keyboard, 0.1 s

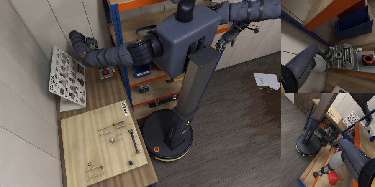R 570 893 962, 0 100 0, -88 0 -47, 96, tips 15 -12 123, 21 106 124, 4 106 125, -13 107 122, -28 104 102. L -393 948 1035, -6 100 3, -65 -2 -76, 0, tips 20 -40 123, 23 -50 124, 6 -59 124, -10 -41 57, -21 -41 52. Base. Camera 1135, -3 83 55, 100 4 0

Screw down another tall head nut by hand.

L> w1
